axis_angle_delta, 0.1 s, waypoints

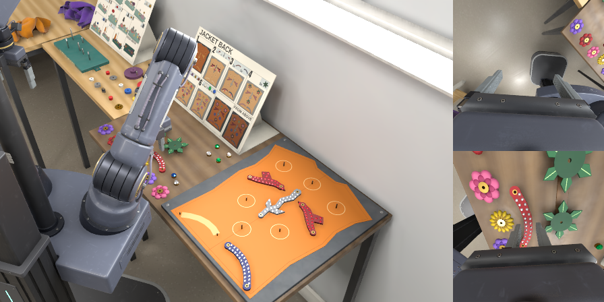R 390 -135 36, 0 0 -100, 82 -57 0, 31. L 340 300 259, 0 0 -100, 0 -100 0, 110. Base. Camera -644 -695 1086, 71 21 -68, 29 -96 0

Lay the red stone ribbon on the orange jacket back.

right position: -0.1 0.1 -1.0; rotation: -0.09 -0.51 -0.85 0.5
left position: 0.0 0.0 0.0; rotation: 0.27 -0.96 0.09 0.1
base: 0.0 -0.1 0.0
